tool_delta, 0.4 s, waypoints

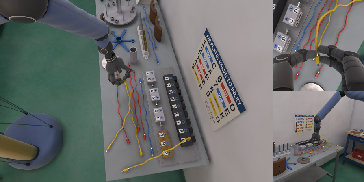R -99 924 565, 27 94 -19, -85 14 -51, 3, tips 0 -16 159, 15 7 161, -15 13 160. Base. Camera 1041, -1 88 47, 100 1 0

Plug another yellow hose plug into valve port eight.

R639423533521538481497t500502499i500496498m500498499 B500500500
